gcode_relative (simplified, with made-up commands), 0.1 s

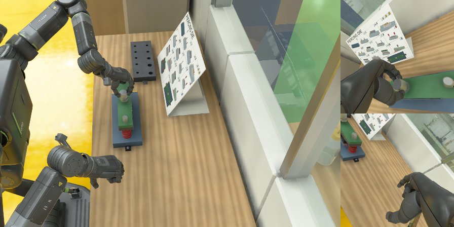R 372 -273 219, 0 0 -100, 91 42 0, 47, tips 15 4 124, 15 90 125, 6 43 74, -10 40 66, -21 39 60. L 430 159 166, 0 0 -100, -92 -38 0, 24, tips 14 -25 124, 24 -64 125, 6 -64 126, -10 -43 56, -22 -42 50. Base. Camera 476 -871 1163, 10 67 -74, 99 -13 1

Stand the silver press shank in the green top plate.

T1 G91 G1 X0.0 Y0.0 Z0.0 A0.0 B0.0 C0.0 S47.6
T2 G91 G1 X-0.6 Y0.4 Z0.0 A0.1 B0.3 C-7.8 S9.1
T2 M100 (thumb) 0.5 -2.5 -1.0
T2 M100 (index) 0.0 1.1 -0.5
T2 M100 (middle) -0.5 1.5 -1.0
